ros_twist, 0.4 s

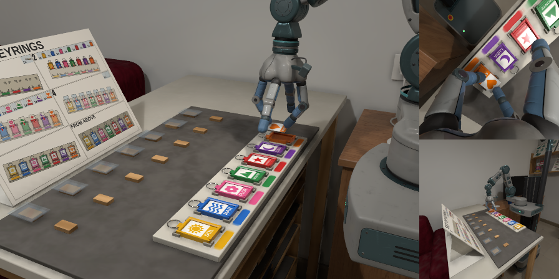R 388 -193 915, 0 11 -99, 100 0 0, 29, tips 0 -23 158, 112 0 148, 0 24 158, -111 0 148. Camera 106 743 1276, 41 -82 -39, -89 -45 0

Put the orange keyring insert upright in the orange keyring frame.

twist: {linear: {x: -0.018, y: -0.017, z: -0.023}, angular: {x: 0.00, y: 0.00, z: 0.00}}
gripper: {position: 0.014}
thumb: {thumb_x: 0.000, thumb_y: 0.000, thumb_z: 0.000}
index: {index_x: 0.000, index_y: 0.000, index_z: 0.000}
middle: {middle_x: 0.000, middle_y: 0.000, middle_z: 0.000}
ring: {ring_x: 0.000, ring_y: 0.000, ring_z: 0.000}
